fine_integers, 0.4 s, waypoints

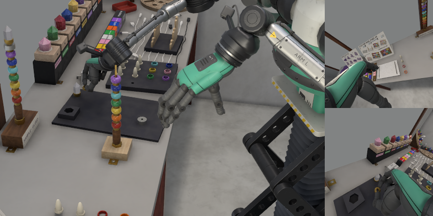R 582 -371 877, 35 3 -94, 9 -100 0, 5, tips 18 31 107, 19 59 109, 7 44 66, -10 41 59, -21 41 54. L 432 250 1174, 0 0 -100, -100 0 0, 96, tips 15 12 123, 21 -106 124, 4 -106 125, -13 -107 122, -28 -104 102. Base. Camera 712 1075 1751, -21 -81 -55, -97 23 4
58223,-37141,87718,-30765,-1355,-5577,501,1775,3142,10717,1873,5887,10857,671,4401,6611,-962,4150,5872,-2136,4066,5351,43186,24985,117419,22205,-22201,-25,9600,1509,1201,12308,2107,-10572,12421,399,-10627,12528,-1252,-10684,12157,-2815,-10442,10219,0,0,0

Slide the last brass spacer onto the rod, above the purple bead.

57067,-32822,92213,-29729,-5892,-5389,0,1677,3365,10512,1874,5394,10565,672,4471,6570,-1062,4250,5672,-2124,4123,5274,43213,25004,117412,22211,-22203,-28,9600,1509,1201,12308,2107,-10572,12421,399,-10627,12528,-1252,-10684,12157,-2815,-10442,10219,4,-2,0
